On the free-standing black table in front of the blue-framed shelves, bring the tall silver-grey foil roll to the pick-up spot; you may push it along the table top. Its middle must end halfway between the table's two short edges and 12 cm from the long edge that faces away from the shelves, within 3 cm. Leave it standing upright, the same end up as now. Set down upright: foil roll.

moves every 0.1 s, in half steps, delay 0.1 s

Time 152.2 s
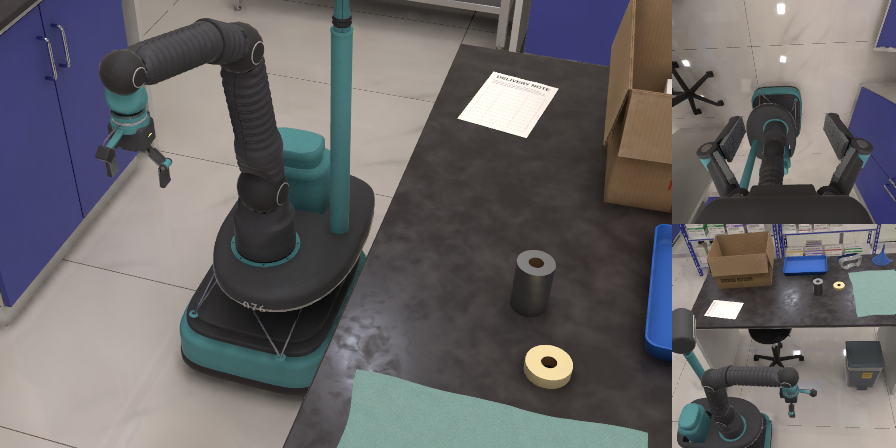C540 R410774610500600500405500531096e453748690

hold
R500494500
R500482500e500482500
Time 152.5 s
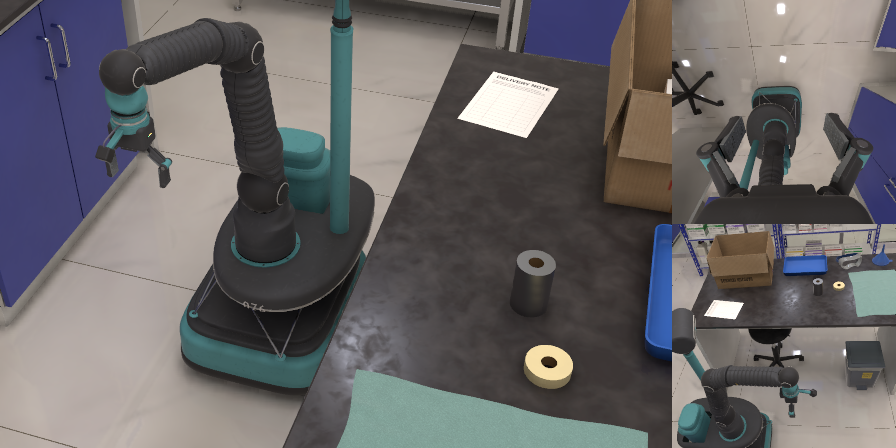C540 R410774610500600500405500531096e453748690

R500466500e500464500
R500452500e500456500
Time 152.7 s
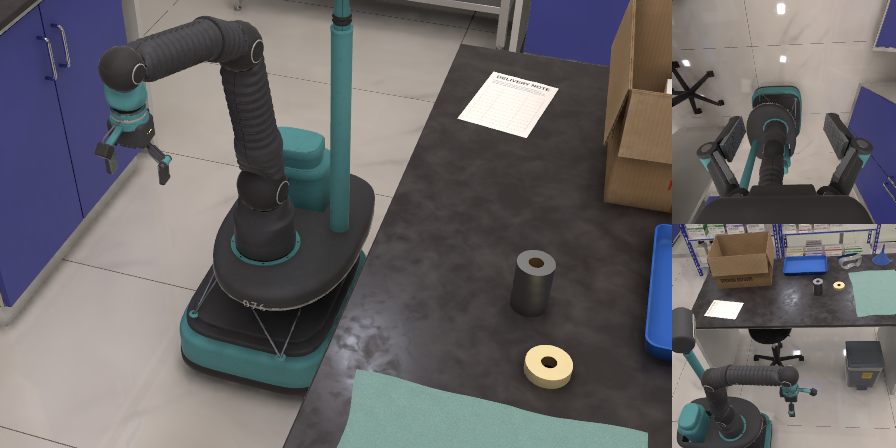C540 R410771610500600500405500531096e453747690

R500448500e498458498
R500452500e498458498
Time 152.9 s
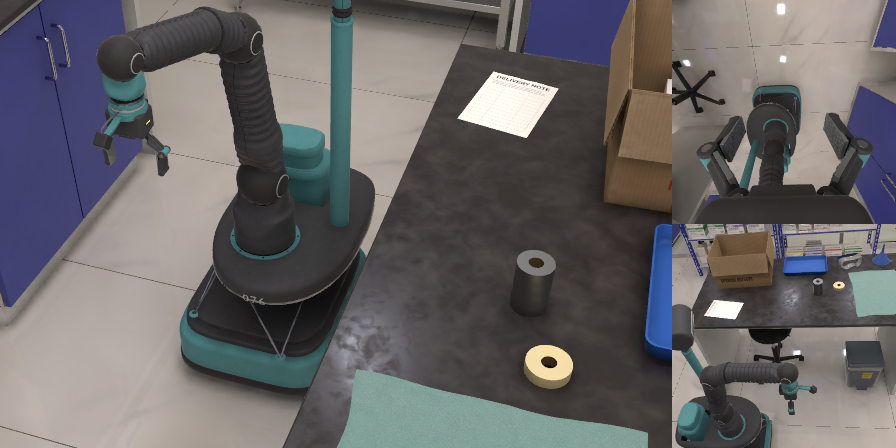C540 R410765610500600500405500531096e453742690

R500458500e500458500
R500462500e500458502
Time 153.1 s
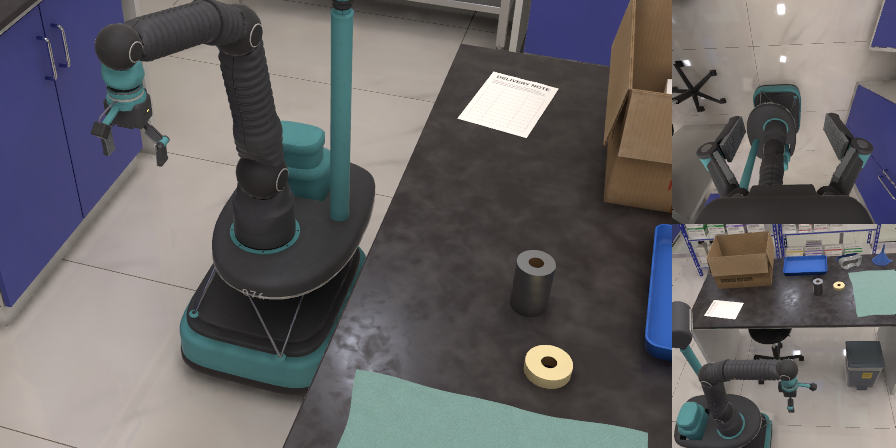C540 R410760610500600500405500531096e453738690

R500470500e502458504
R500484500e502472504
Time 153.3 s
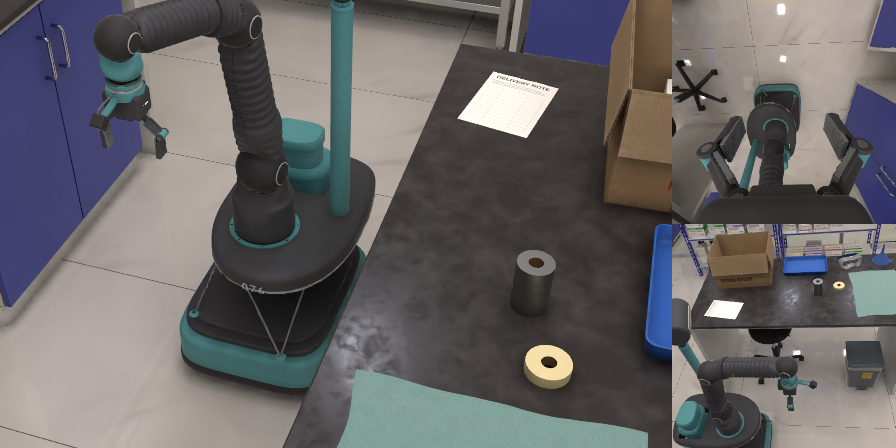C540 R410756610500600500405500531096e453731690

hold
hold
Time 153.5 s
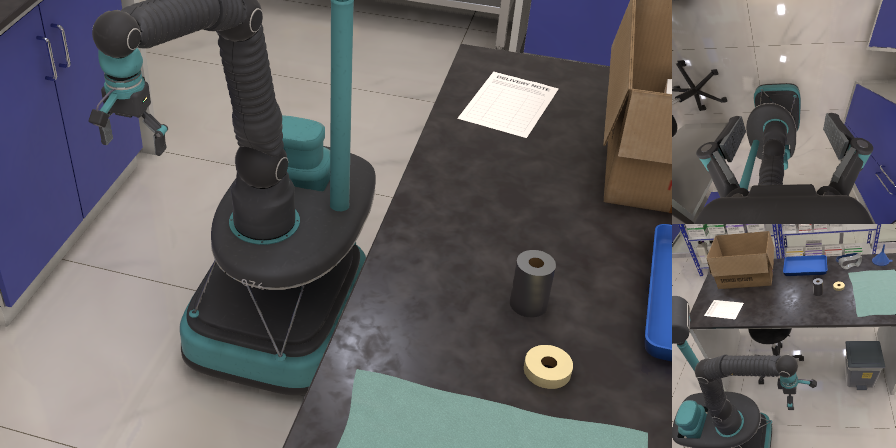C540 R410755610500600500405500531096e453730690

hold
hold
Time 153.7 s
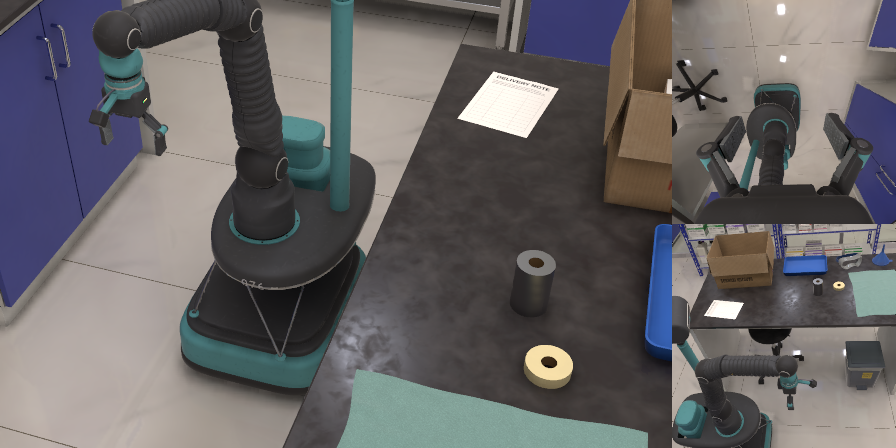C540 R411755610500600500405500531096e453730690

R511494495498498500500
R528486487496496500500
R551476478492494499500
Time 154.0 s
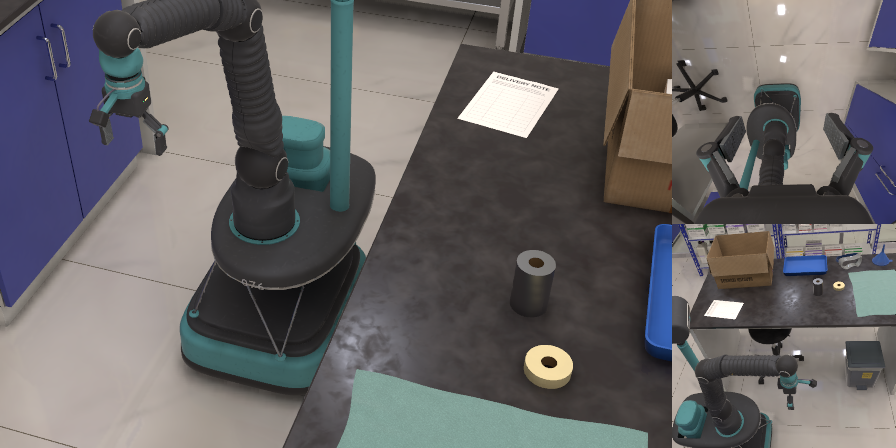C540 R412754609500600499405500530096e454730690

R570470468488492499500
R585468461484490498500
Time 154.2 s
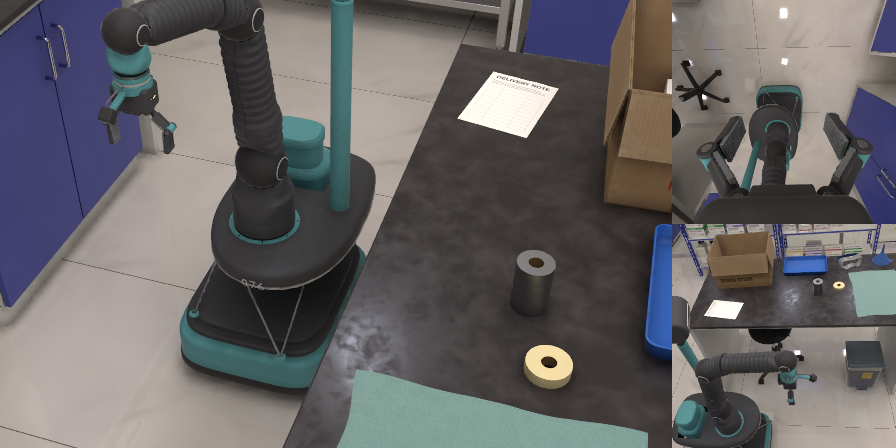C540 R416752607500600497404501529096e454730691

R593470458482488496500
R597474457480488496500
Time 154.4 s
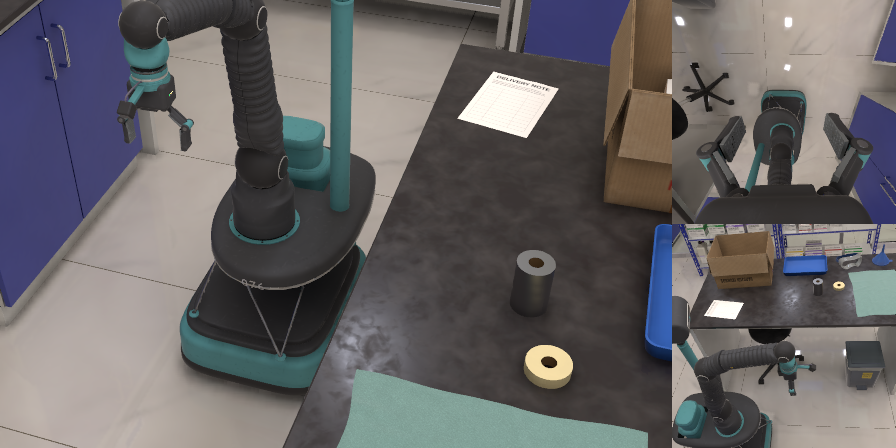C540 R428748602501599490403504524096e457729692

R600476455478486496500
R600478455476486495500
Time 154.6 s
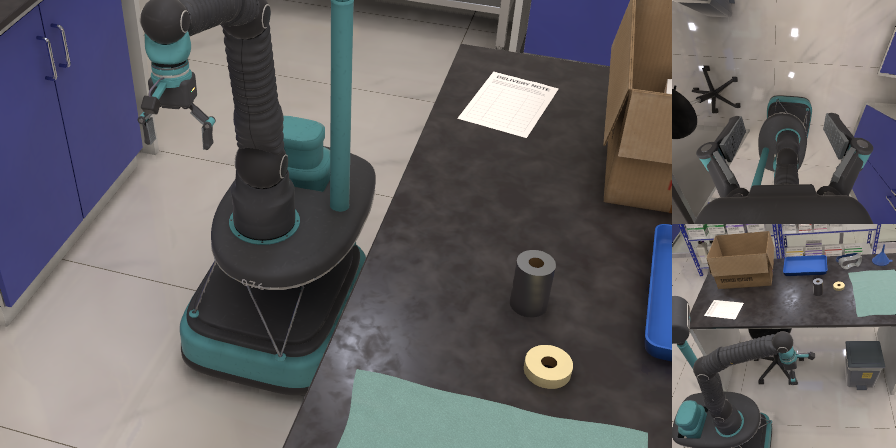C540 R439746598503599483402506519096e458729693

R600478455476486495500
R600480455476484495500
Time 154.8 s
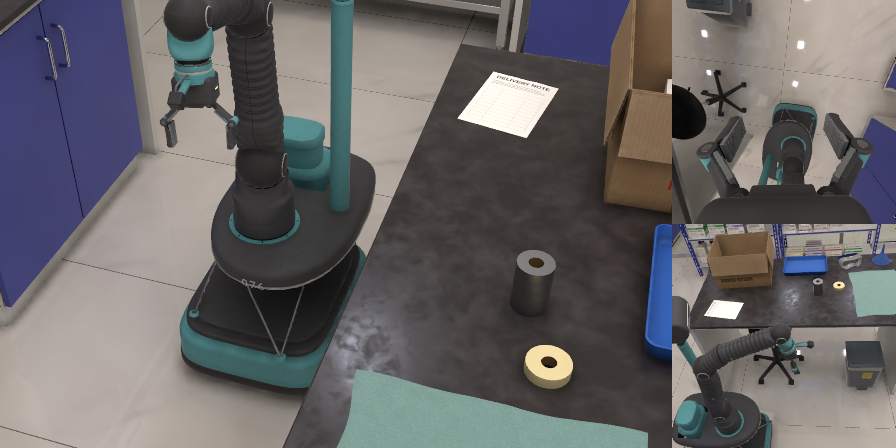C540 R449743593505597475401509513096e460729693

R600484455476484497500
R600484455476484497500
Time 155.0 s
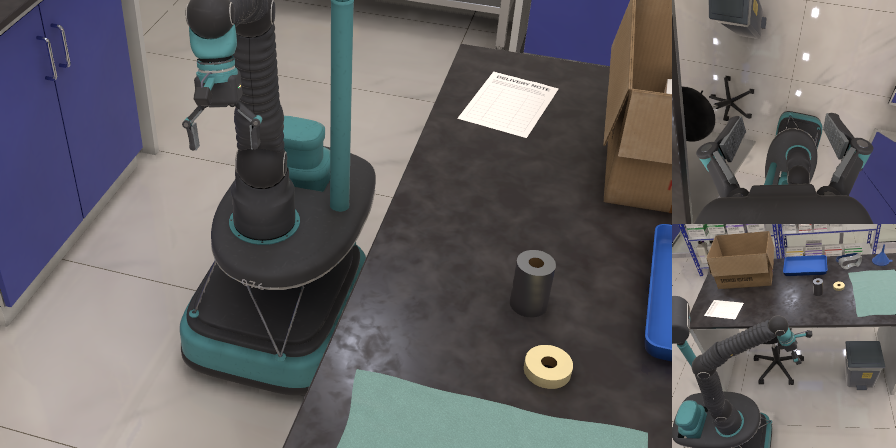C540 R458741589507595470401510509096e460729693

R602486453474484495500
R602488453474484495500
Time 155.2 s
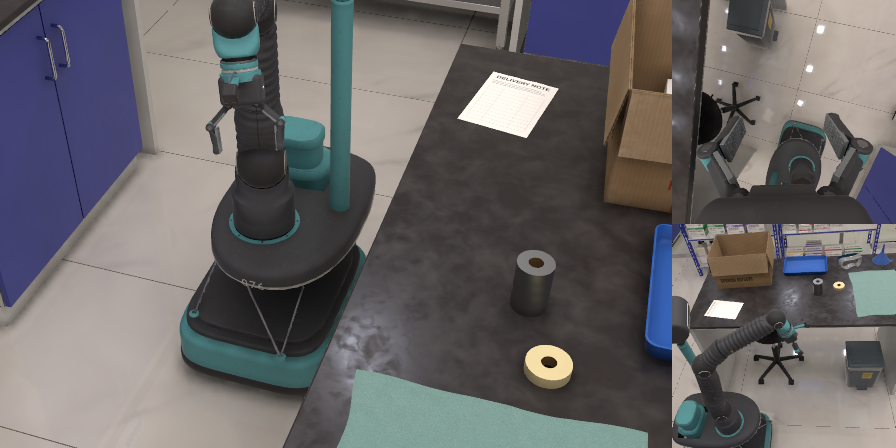C540 R471739584510591460401511500096e462729693

R602488455474484495500
R600488453474482495500
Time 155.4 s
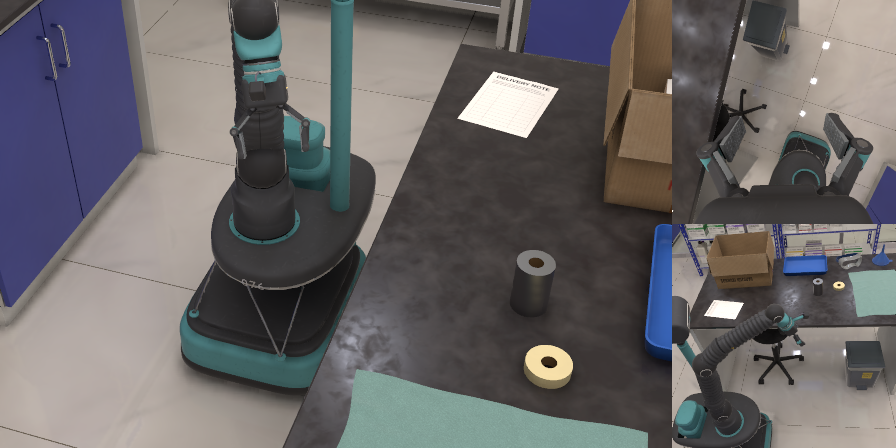C540 R479738580513588455401512495096e462729693

R600488453474482495500
R600490453474482495500
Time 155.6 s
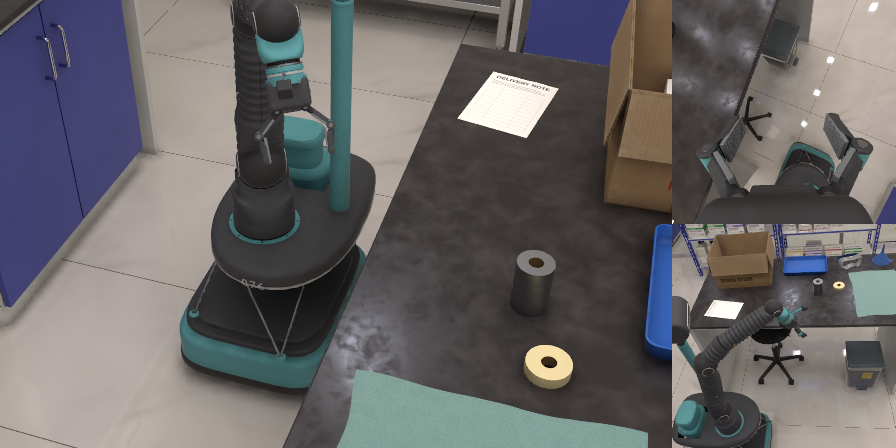C540 R493737574518582447402513486096e464730690

R602492453474484495500
R602492453474484495500
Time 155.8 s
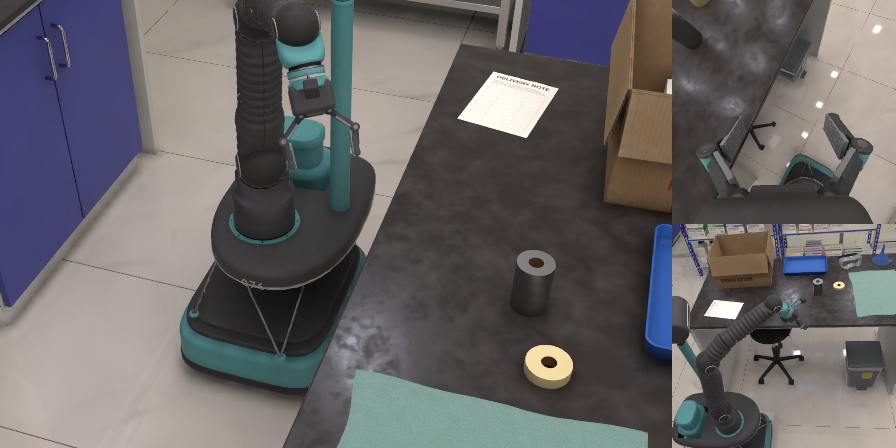C540 R504736569523577441403513479096e466730688

R600492453474484495500
R600494451476484497500
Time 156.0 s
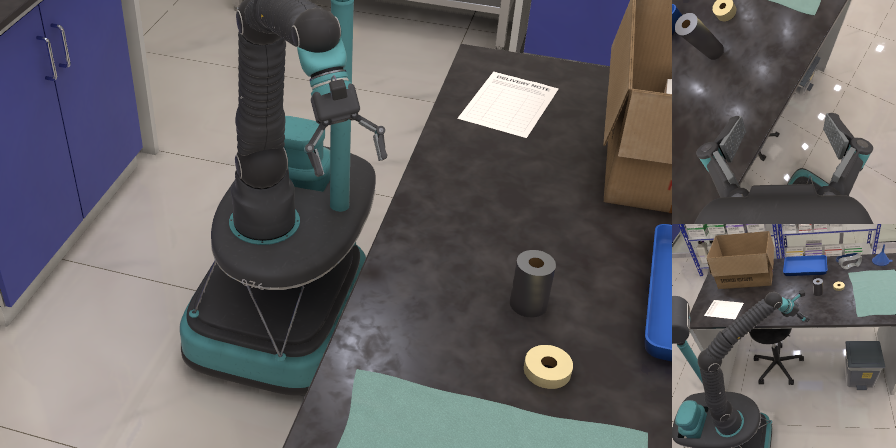C540 R512735566526573437404512474096e468730686

R600496451476484497500
R600498451476484495500
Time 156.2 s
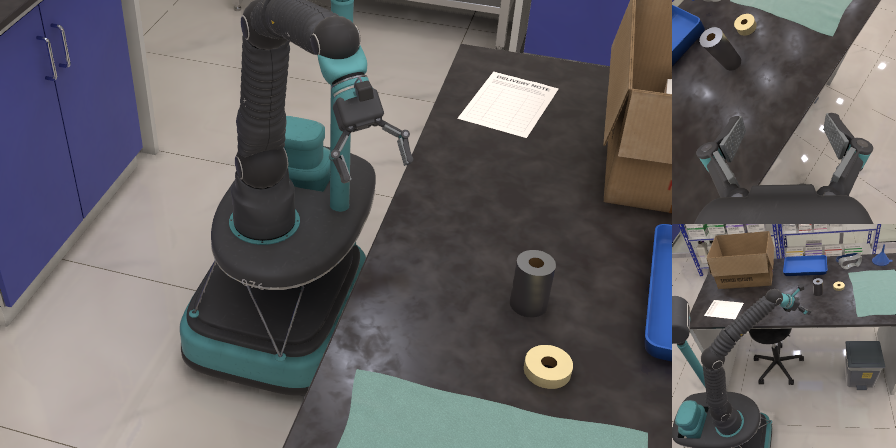C540 R526734559532566432406510466096e472732680

R598498451476484495500
R600502449476486497500
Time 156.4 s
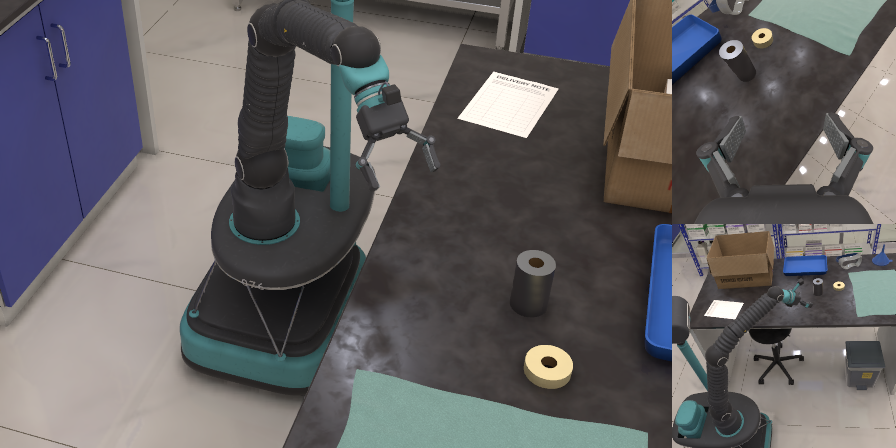C540 R537734555537560429409508460096e476734676

R600504449478486498500
R598504451480486496500
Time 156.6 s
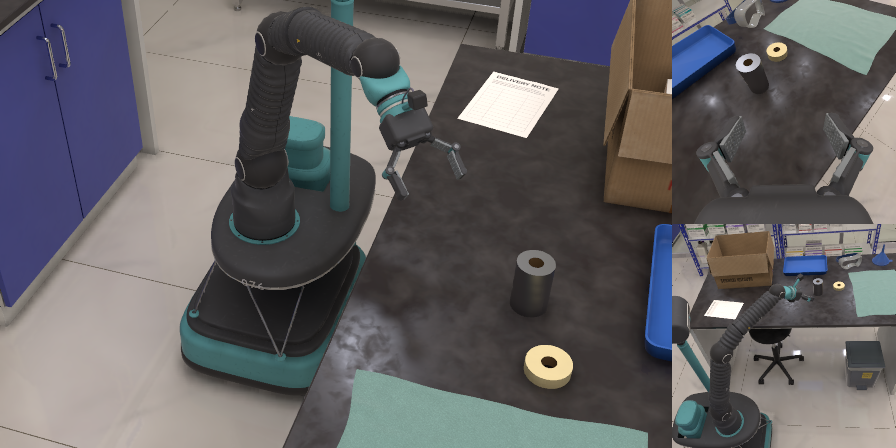C540 R547734549541554426411505455096e481736670

R590506450480488496500
R580510455484490496500
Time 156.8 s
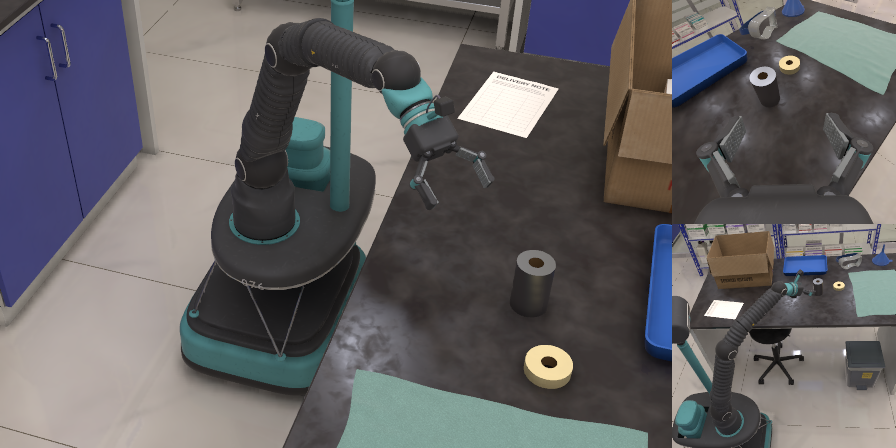C540 R558734544545548425413503450096e486740665

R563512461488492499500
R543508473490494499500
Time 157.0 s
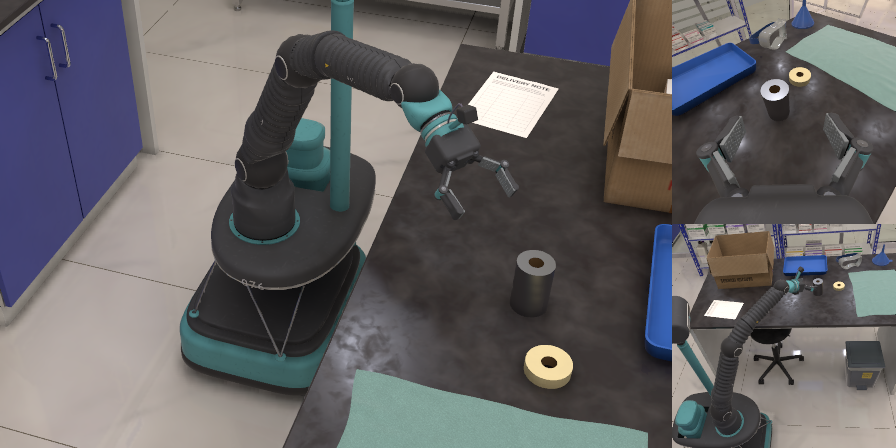C540 R566736540548544424415502447096e490743660

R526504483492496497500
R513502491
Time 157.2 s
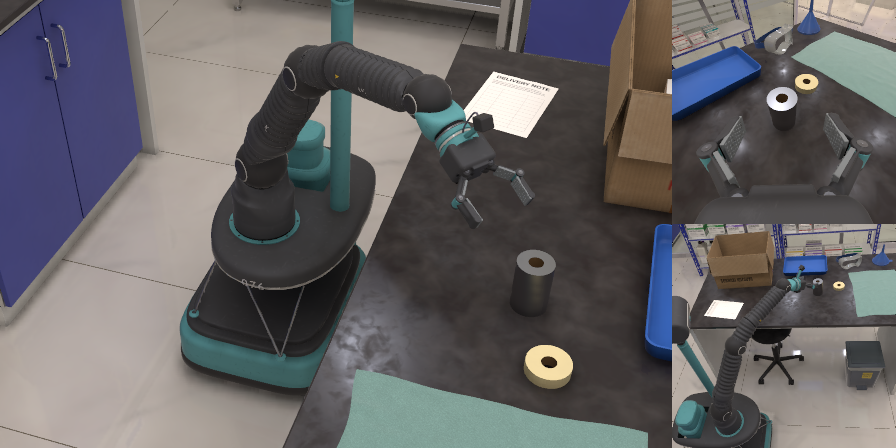C540 R570736537549542424416500446096e492745658

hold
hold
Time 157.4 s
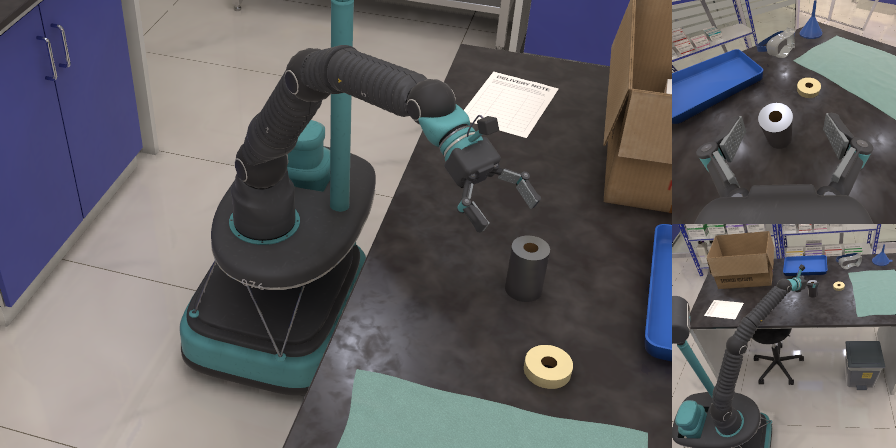C540 R571737537550541424416500445096e492745657

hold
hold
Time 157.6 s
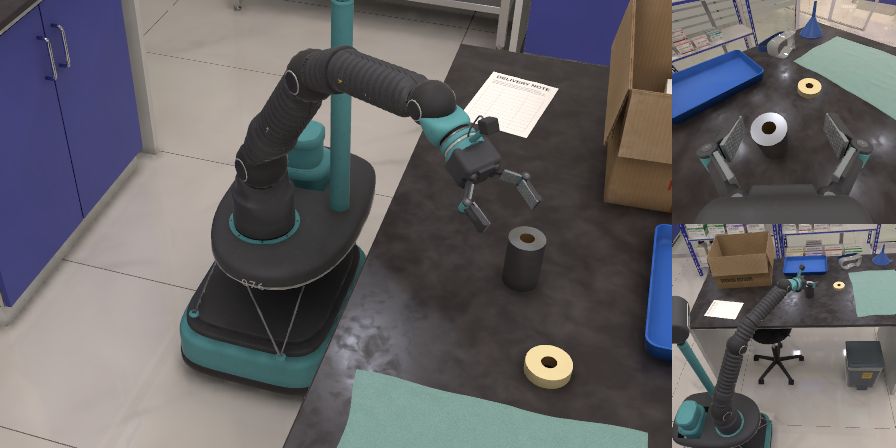C540 R571737537550541424416500445096e492745657

R507504505
R517512508502500502500
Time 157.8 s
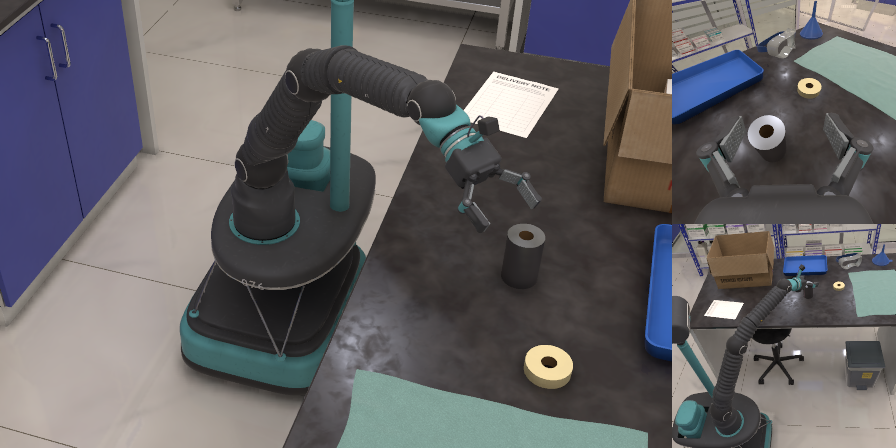C540 R571737537550540423416500445096e492745658

R529530509506500505500
R534548504507500505500
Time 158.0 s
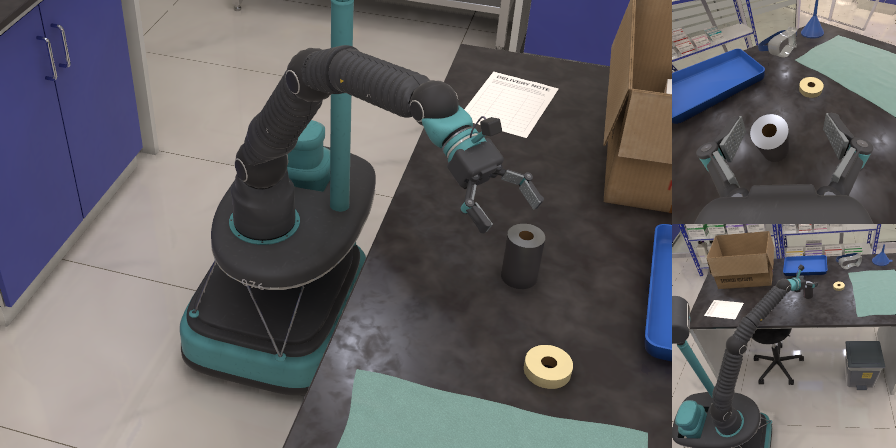C540 R574739538550542424416500445096e494746657

R530560497507498505500
R519560490507498505500
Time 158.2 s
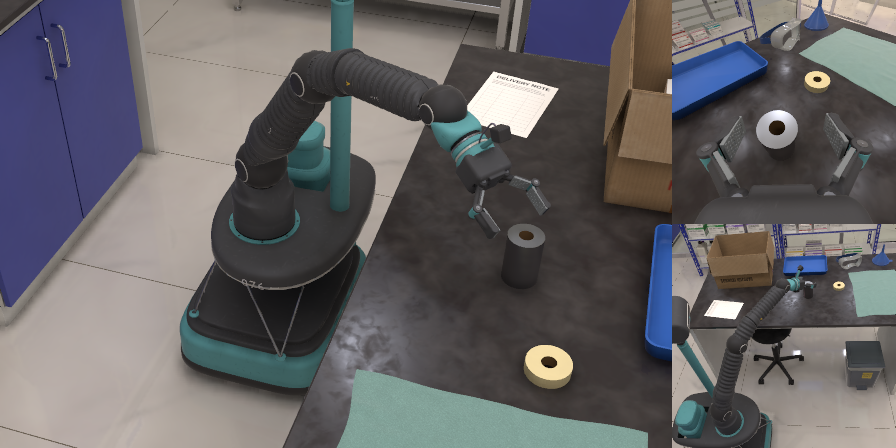C540 R578745538549545425416500445096e496747656

R511552489506500503500
R507546489506500503500
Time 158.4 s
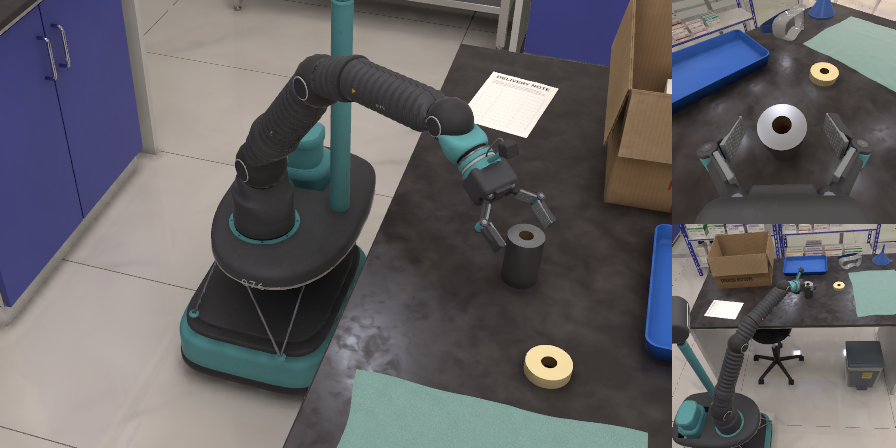C540 R579751537549548427417500445096e497748655

R505530494
R503518494
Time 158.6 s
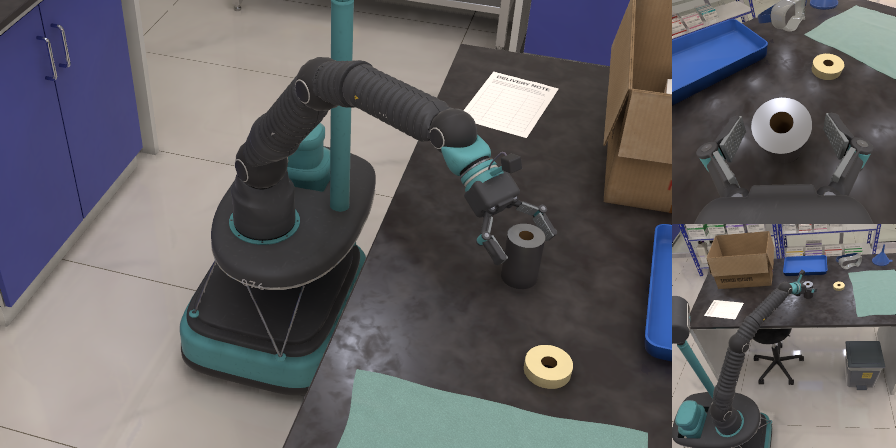C540 R580755536548549428417500445096e497749654

R502508498
hold
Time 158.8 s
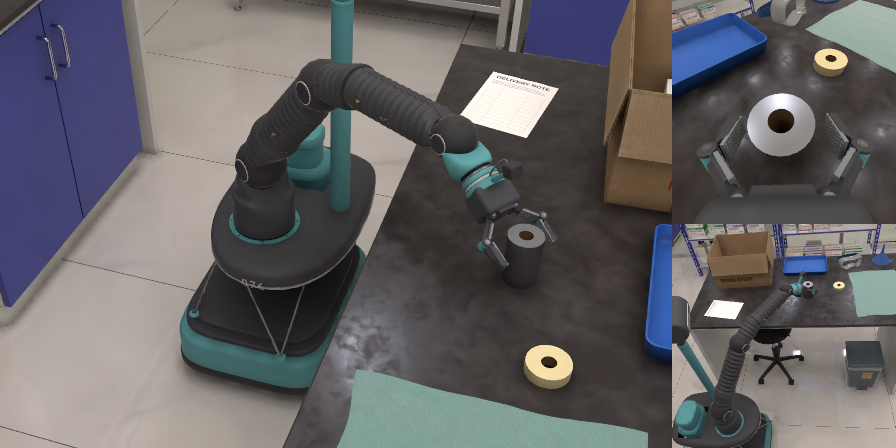C540 R581757535548550428417500445096e498749654

hold
R498498500502500500460
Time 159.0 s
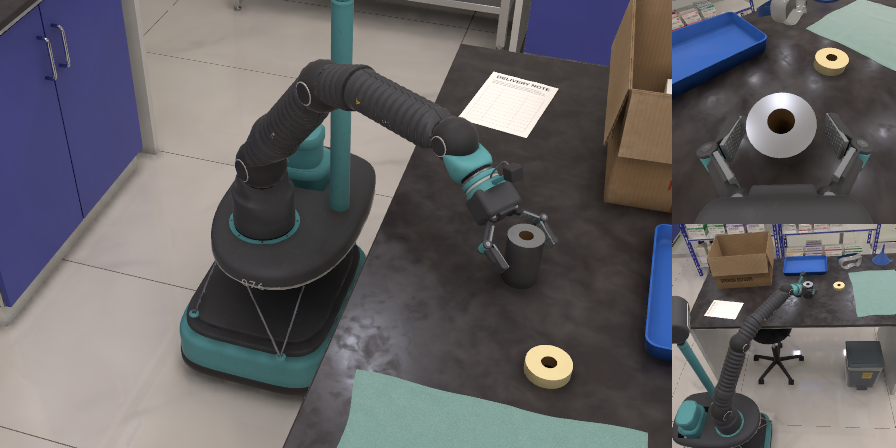C540 R581757535548549428417500445096e498749654

R498498500502500500460
R500500500500500500460
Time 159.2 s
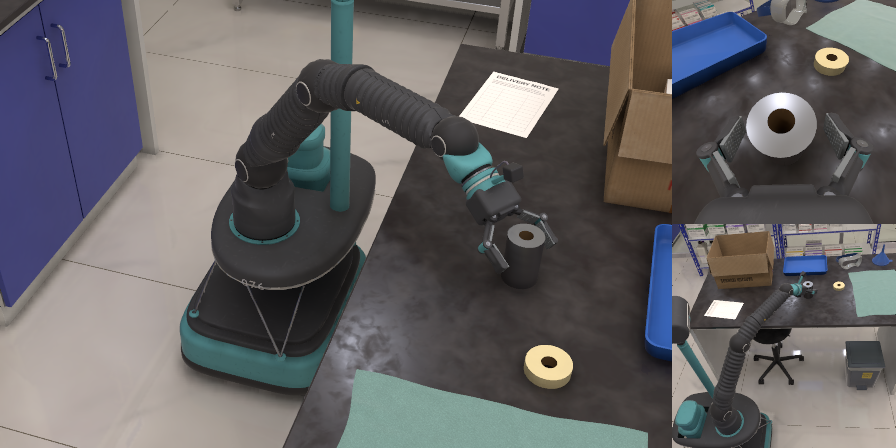C540 R581757535548550428417500445096e498749654

hold
hold
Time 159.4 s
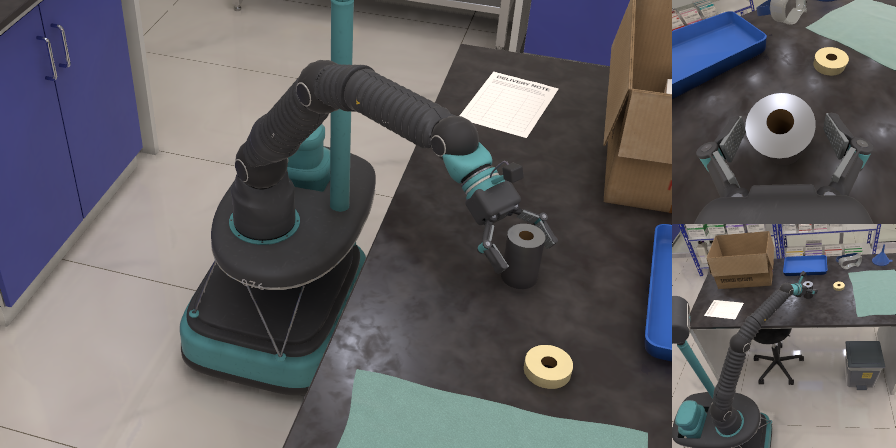C540 R581757535548550428417500445096e498750654

R498498500500500500460
R498498500500500500460
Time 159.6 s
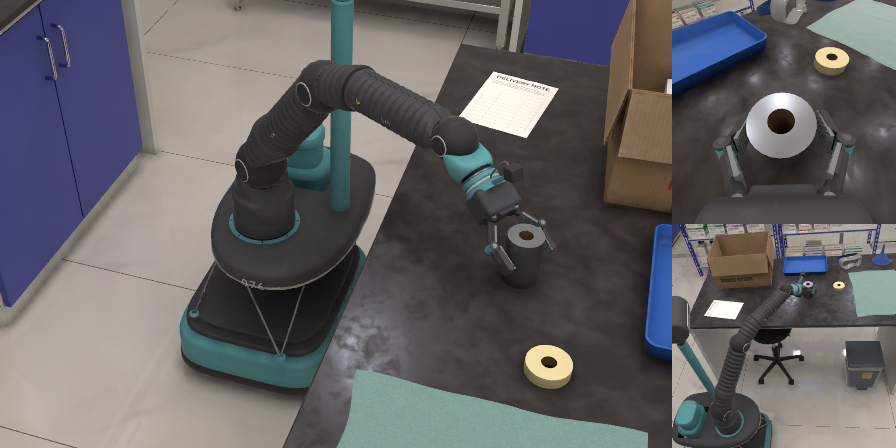C540 R581757535548550428417500445059e498749654

R498500500500500500490
R500498502500500500490
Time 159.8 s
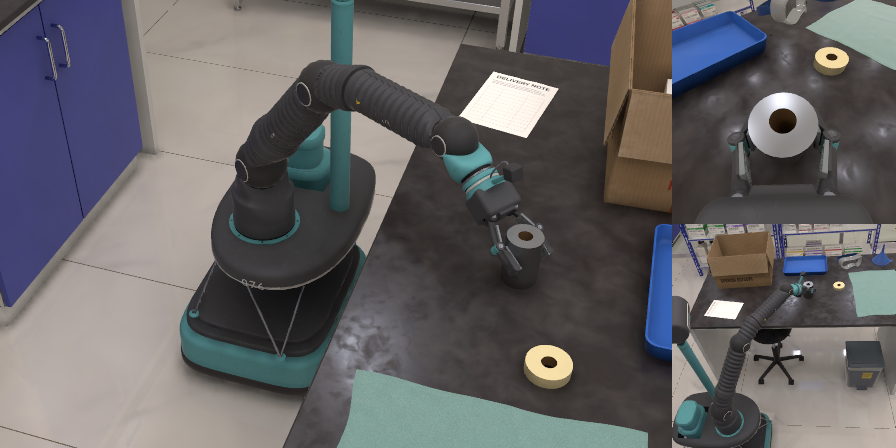C540 R581757535548550428417500445058e498749654

R498488502500500500490
R496478504
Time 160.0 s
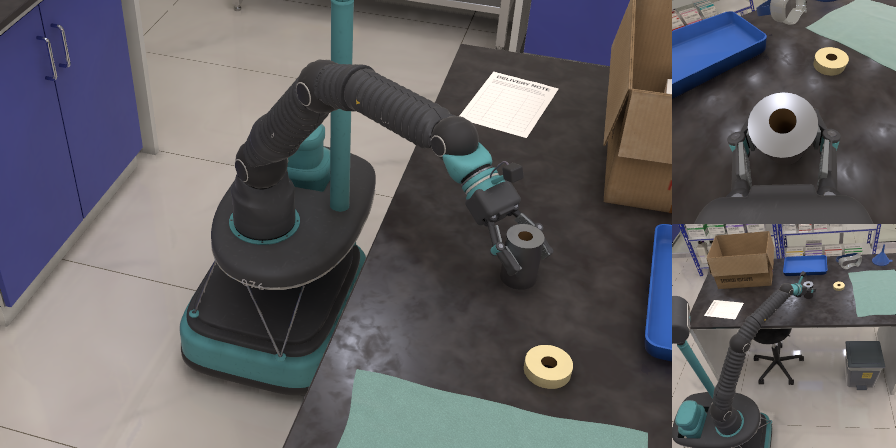C540 R581757535548550428417500445058e498749654

R487468509
R480466516
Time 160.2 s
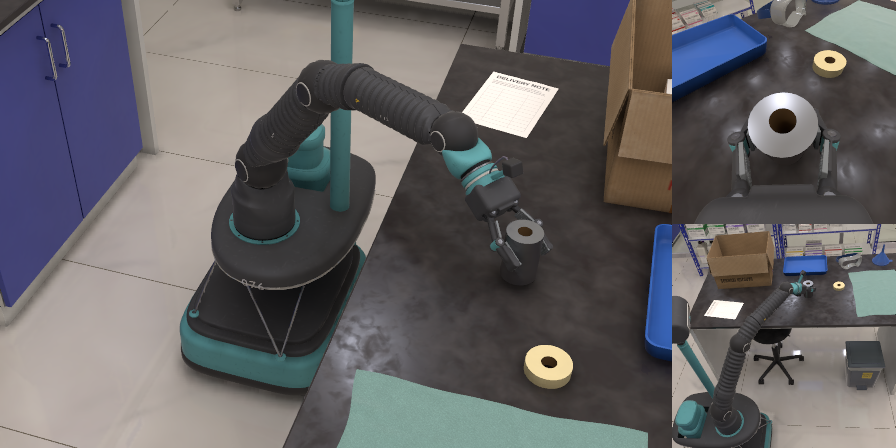C540 R579754536548550428417500445058e497749654

R480470516
R485484512
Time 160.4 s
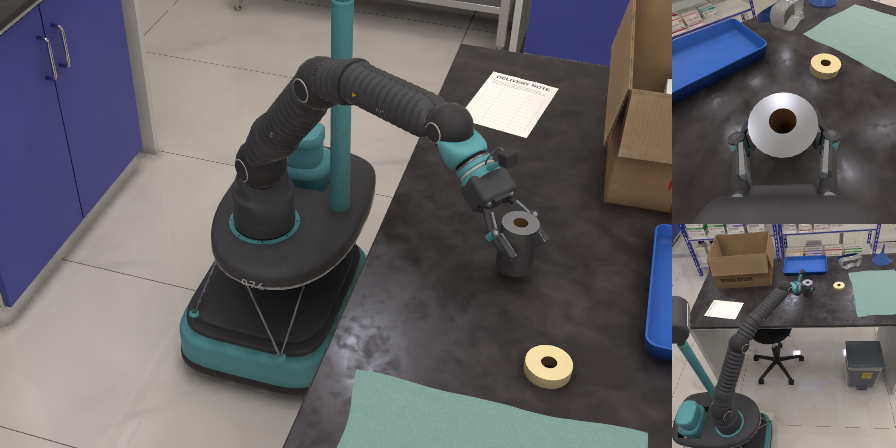C540 R578751538548550428417500445058e496748655

R491496505
hold
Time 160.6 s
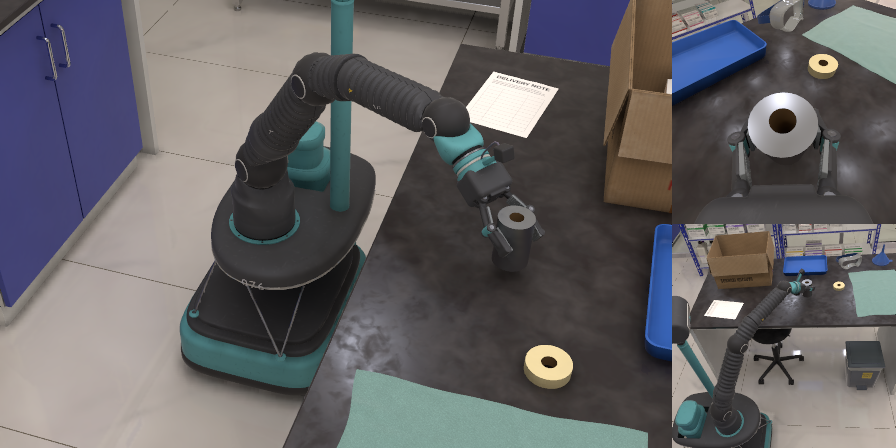C540 R576750539548550428417500445058e495747657

hold
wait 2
R489494511
